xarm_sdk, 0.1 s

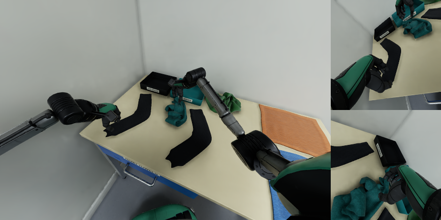R 626 -240 890, 0 0 -100, 99 11 0, 45, tips 15 17 124, 21 77 125, 4 77 125, -12 77 122, -27 79 109. L 479 96 926, 2 1 -100, -90 43 -1, 30, tips 15 -24 124, 21 -70 125, 4 -69 125, -12 -70 121, -28 -72 109. Base. Head -15 40. Camera 123 -22 1331, 68 -20 -71, -26 -97 2
right.set_servo_cartesian([625.7, -239.9, 889.9, -179.8, 0.0, 96.6])
right.set_gripper_position(399)
right.move_thumb(15.1, 16.8, 124.3)
right.move_index(21.2, 76.7, 125.4)
right.move_middle(4.2, 76.9, 125.0)
right.move_ring(-12.4, 77.2, 121.8)
right.move_little(-27.5, 79.1, 109.3)
left.set_servo_cartesian([478.7, 96.1, 925.9, -179.1, 0.7, -115.5])
left.set_gripper_position(269)
left.move_thumb(15.2, -24.0, 124.1)
left.move_index(20.7, -69.5, 125.4)
left.move_middle(4.1, -69.4, 125.3)
left.move_ring(-12.3, -69.8, 121.4)
left.move_little(-27.7, -71.8, 109.2)
base.move(0.0, 0.0, 0.0)
head.move(-15.1, 39.9)

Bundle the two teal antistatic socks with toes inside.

right.set_servo_cartesian([616.0, -234.3, 889.5, -179.6, 0.4, 87.1])
right.set_gripper_position(397)
right.move_thumb(15.3, 16.4, 124.5)
right.move_index(21.2, 76.6, 125.4)
right.move_ring(-12.4, 77.3, 121.7)
right.move_little(-27.5, 79.3, 109.3)
left.set_servo_cartesian([478.8, 96.2, 926.0, -179.1, 0.7, -115.5])
left.set_gripper_position(265)
left.move_thumb(14.6, -24.4, 124.0)
left.move_middle(4.5, -69.8, 125.5)
left.move_ring(-12.2, -69.4, 121.3)
left.move_little(-27.6, -71.5, 109.4)
base.move(0.1, 0.0, 0.0)
